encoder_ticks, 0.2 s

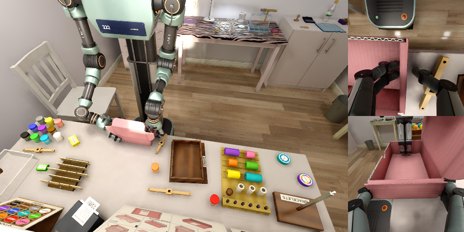R joints -2 -2 66 65 -78 -23, 360 -13 25, 1 90 -44, 100 0 0, 115, tips 0 -67 146, 12 66 147, -12 65 147. L joints -9 -9 96 -4 -87 -94, 365 173 16, 0 -7 -100, 4 100 -7, 23, tips 0 20 144, 12 -21 145, -12 -20 145. Torso joints 805. Base. Camera 905 373 817, -66 -10 -74, -16 99 1
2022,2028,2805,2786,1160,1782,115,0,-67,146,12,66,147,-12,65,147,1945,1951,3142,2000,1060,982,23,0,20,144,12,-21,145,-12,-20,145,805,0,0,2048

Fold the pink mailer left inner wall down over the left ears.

2022,2027,2805,2784,1159,1786,101,0,-43,150,12,47,150,-12,43,149,1945,1951,3135,2001,1065,983,48,0,33,146,12,-33,147,-12,-33,147,804,0,0,2048
